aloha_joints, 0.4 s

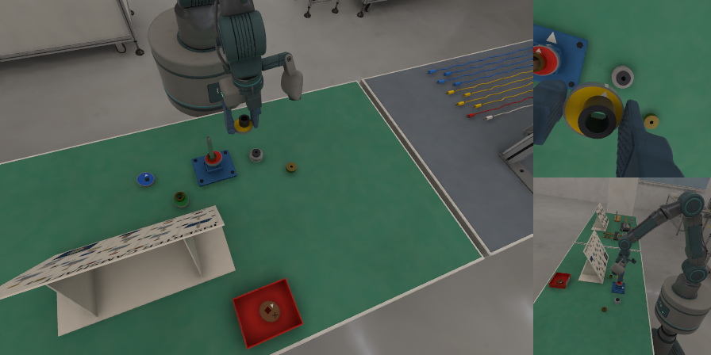R joints 18 18 119 9 43 -6, 464 -111 185, 2 10 -99, 31 95 10, 50. Torso joints 204. Base. Camera 828 -401 746, -33 34 -88, 62 78 7
[0.310, 0.317, 2.085, 0.155, 0.751, -0.112, 0.56, 0.204, 0.000, 0.000, 0.000]

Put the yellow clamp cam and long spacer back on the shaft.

[0.501, 0.314, 2.033, 0.128, 0.827, -0.277, 0.46, 0.204, 0.000, 0.000, 0.000]
